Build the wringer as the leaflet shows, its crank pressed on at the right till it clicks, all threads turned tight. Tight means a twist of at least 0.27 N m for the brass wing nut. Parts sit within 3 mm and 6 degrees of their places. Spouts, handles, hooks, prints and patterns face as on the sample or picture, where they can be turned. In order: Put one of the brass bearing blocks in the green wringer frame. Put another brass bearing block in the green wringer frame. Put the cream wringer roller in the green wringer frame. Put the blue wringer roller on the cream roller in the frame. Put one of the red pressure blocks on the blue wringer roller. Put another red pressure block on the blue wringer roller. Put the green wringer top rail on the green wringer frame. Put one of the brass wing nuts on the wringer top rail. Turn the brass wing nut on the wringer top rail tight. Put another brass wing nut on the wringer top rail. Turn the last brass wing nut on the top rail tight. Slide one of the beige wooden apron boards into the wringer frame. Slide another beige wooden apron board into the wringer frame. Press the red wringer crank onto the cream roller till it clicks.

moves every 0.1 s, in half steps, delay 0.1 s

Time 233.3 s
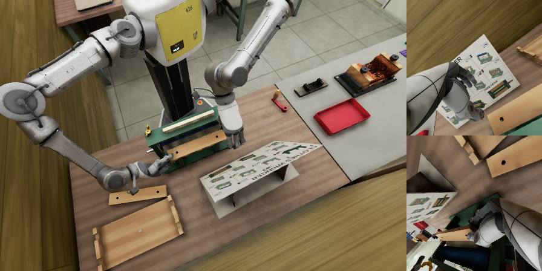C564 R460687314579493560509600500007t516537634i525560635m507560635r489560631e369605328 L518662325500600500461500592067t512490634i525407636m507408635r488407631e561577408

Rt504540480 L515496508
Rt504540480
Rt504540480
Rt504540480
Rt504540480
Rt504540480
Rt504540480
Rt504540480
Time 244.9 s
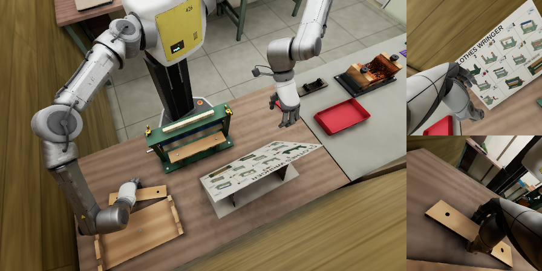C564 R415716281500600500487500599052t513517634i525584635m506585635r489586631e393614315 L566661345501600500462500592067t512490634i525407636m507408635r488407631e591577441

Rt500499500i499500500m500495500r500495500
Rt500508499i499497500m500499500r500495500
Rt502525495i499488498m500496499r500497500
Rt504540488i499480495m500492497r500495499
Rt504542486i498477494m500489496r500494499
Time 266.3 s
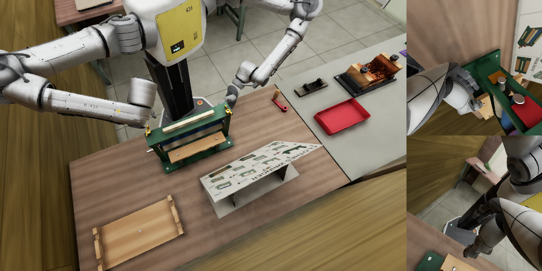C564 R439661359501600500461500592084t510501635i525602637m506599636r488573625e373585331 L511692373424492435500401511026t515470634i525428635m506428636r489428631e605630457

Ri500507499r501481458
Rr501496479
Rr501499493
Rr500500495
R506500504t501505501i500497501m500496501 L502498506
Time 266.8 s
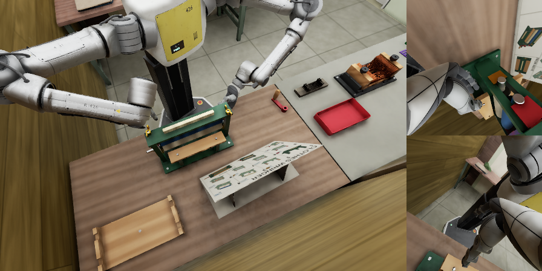C564 R439661359501600500461500592104t509490633i525612635m506612635r489543575e373585331 L511692373424492435500401511026t515470634i525428635m506428636r489428631e605630457

R519498506497504497500t501509501i500493501m500492501 L512488511501496496500
R542492512492508494500t502511500i500491500m500489500 L526472517505492490500e511482539
R567486518488514489500t502510500i500491499m500489500 L542454524508488487500e517456551
R588484524487518485500t502510500i501491499m500490500 L554438529511486484500e514424548
R599484524487520481500t502510500i501491500m500490500 L563430532513486481500e511402551
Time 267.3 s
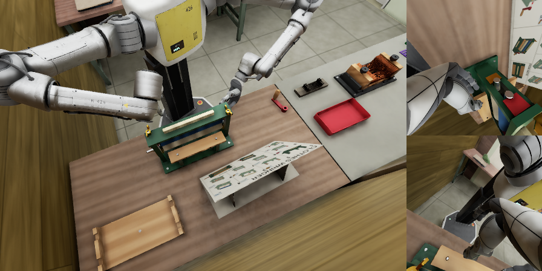C564 R450658361506600494468508594079t511504634i525600635m506599635r489543572e379583329 L517686377428501431493400507026t515470634i525428635m506428636r489428631e607627464

R603484525489520478500t502510500i500490500m500490500e565472481 L568424533513486483500e503380554
R605486524492520475500t502510500i500490500m500489500e566476484 L568424534515490487500e497380562
R607488526496522474500t501509500i500489500m500494500e568478484 L568422533514492491500
R607492526500522475500t500503500i500495500m500495500e568486484 L569426530513496496500
R609496523503520476500t500502500i500495500m501496500e571490485 L571426531510498499500
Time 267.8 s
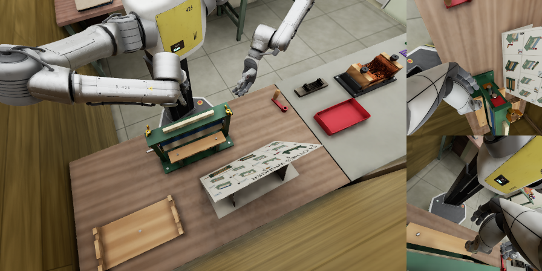C564 R474655366519597484486519597051t513518634i526585635m506585636r489543572e396576323 L533669384436517425481402494026t515470634i525429635m506428636r489428631e608601480

R609500523505520477500i500498500m500498500 L571426531508500504500
R609504523508520479500t501513498i499493499m500494498r500500497 L573426531504504507500
R608506521508518480500t500501500i500499500m500499500r501500500 L573426531501506508500
R608512521511518484500t500498500i500501500 L573428529495506510500
R608516521512518486500t499495501r500500501 L573430529492508513500
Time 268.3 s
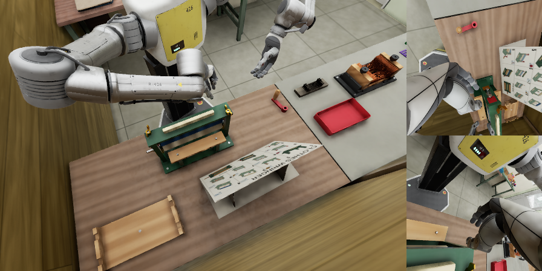C564 R506655372533593484507514599039t514524634i525579635m507579635r489543571e416575319 L554648392434521427483402487026t515470634i525429635m506428636r489428631e604595505

R607522519513520489500 L573430531488510514500
R607524519512520492500 L575430530482510514500
R606528520513520496500 L573432529478510516500
R606534520514518498500 L568438526475510514500
R603538519513518502500 L555450520477510512500
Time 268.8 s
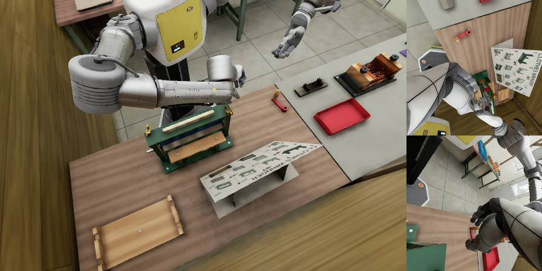C564 R533661377536593489525502597043t514521634i525580635m507580635r489543571e441581318 L572630400427504432495400500026t515470634i525429635m506428636r489428631e599595521

R600544517512518504500 L538464513482506508500
R600548516513520506500 L523478507487504504500
R598552516511520509500 L508490504
R596554517510520511500
R594558517508518512500
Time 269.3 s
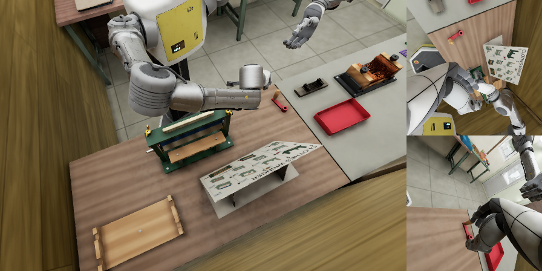C564 R560672382527596494540494591043t514521634i525580635m507580635r489543571e466591323 L580622403424493436500401511026t515470634i525429635m506428636r489428631e597596525

R594562517508518512500
R592566516507518515500
R589570515507518515500
R587572516505518515500
R583572515503518516500
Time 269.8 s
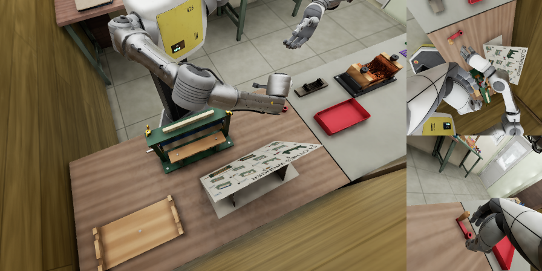C564 R583689386512599498554495584043t514521634i525580635m507580635r489543571e489606335 L580622403424492435500401512026t515470634i525429635m506428636r489428631e597596525

R578570512502516514500
R564560510502514512500
R545542508501510508500
R525526505499506504500
R511512501
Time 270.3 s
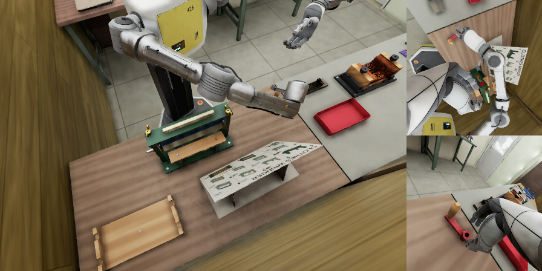C564 R599703389500600500564500577043t514521634i525580635m507580635r489543571e505623354 L580622403424492435500401512026t515470634i525429635m506428636r489428631e597596525

R502506499499502498500
hold
hold
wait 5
R494500500 L496500499
L495500497
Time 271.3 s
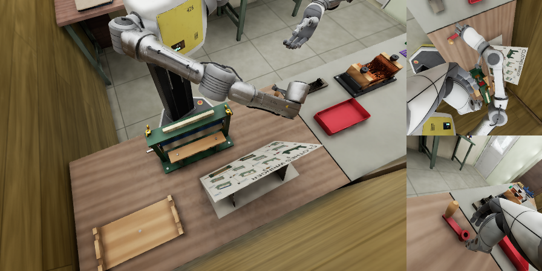C564 R601704389500600500565500576043t514521634i525580635m507580635r489543571e506625356 L580622403424492435500401512026t515470634i525429635m506428636r489428631e597596525

hold
R496500499 L496500499
Le501494496
hold
hold
